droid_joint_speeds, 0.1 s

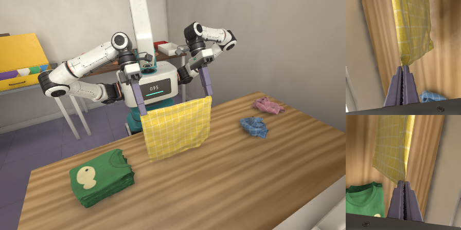R joints 133 36 -82 105 -77 102 -19, 436 -138 1096, 53 0 -85, 85 0 53, 2. L joints 146 39 -97 107 -70 92 -24, 437 154 1096, 53 0 -85, -85 0 -53, 2. Torso joints 194. Base. Camera 960 -233 1450, -75 31 -59, 42 91 -6

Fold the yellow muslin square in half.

[-0.19, 0.02, -0.10, 0.04, -0.22, -0.16, -0.04, 1.00, -0.20, 0.01, -0.10, 0.03, -0.22, -0.18, -0.01, 1.00, 0.000, 0.000, 0.000, 0.00]
